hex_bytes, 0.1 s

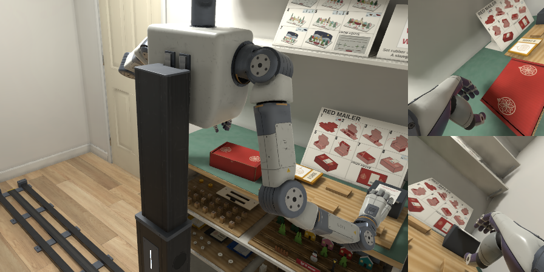R 621 646 931, 58 47 66, 31 -88 35, 62, tips 15 9 124, 21 86 125, 4 85 125, -13 86 122, -28 88 109. L 108 576 1431, 9 98 -15, -87 0 -50, 42, tips 15 -18 124, 21 -75 125, 4 -75 126, -13 -76 121, -28 -78 109. Base. Camera 1590, 1 40 92, 100 -4 0

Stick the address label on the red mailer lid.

7DA8398638008008009A98008208008007D88008007DF8018007D88008017E0802800800800800800800902800800800800800800800800800800800800800800800800800800
